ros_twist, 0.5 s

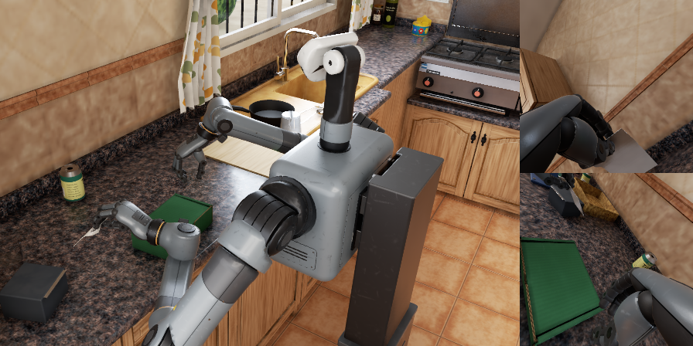R 572 -159 1037, -6 -4 -100, 74 67 -8, 27, tips 17 25 123, 25 68 125, 6 68 125, -15 69 121. L 562 192 1071, 82 27 -50, -47 -15 -87, 0, tips 17 -44 122, 24 -56 124, 6 -57 124, -13 -55 120. Base. Camera -345 917 1866, 46 -73 -50, -84 -55 4

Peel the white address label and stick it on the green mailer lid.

right_twist: {linear: {x: 0.000, y: 0.000, z: 0.000}, angular: {x: 0.00, y: 0.00, z: 0.00}}
right_gripper: {position: 0.026}
right_thumb: {thumb_x: 0.000, thumb_y: 0.000, thumb_z: 0.000}
right_index: {index_x: 0.000, index_y: 0.000, index_z: 0.000}
right_middle: {middle_x: 0.000, middle_y: 0.000, middle_z: 0.000}
right_ring: {ring_x: 0.000, ring_y: 0.000, ring_z: 0.000}
left_twist: {linear: {x: -0.032, y: -0.239, z: -0.005}, angular: {x: -0.02, y: 0.05, z: -0.19}}
left_gripper: {position: 0.000}
left_thumb: {thumb_x: 0.000, thumb_y: 0.000, thumb_z: 0.000}
left_index: {index_x: 0.000, index_y: 0.000, index_z: 0.000}
left_middle: {middle_x: 0.000, middle_y: 0.000, middle_z: 0.000}
left_ring: {ring_x: 0.000, ring_y: 0.000, ring_z: 0.000}
cmd_vel: {linear: {x: 0.000, y: 0.000}, angular: {z: 0.000}}
